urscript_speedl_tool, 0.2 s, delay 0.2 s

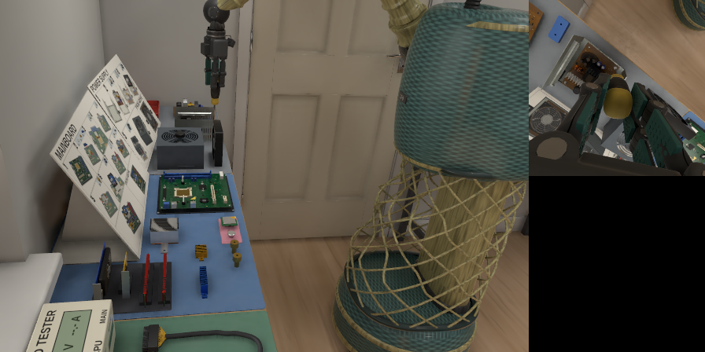R -142 418 1532, 0 100 0, 52 0 -85, 28. Base. Camera 638, 3 45 89, 100 -7 0

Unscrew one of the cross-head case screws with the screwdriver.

speedl(in_tool([-0.001, -0.001, 0.004, 0.01, 0.00, 0.02]), a=5)
rq_move(255)
set_base([0.000, 0.000, 0.00])
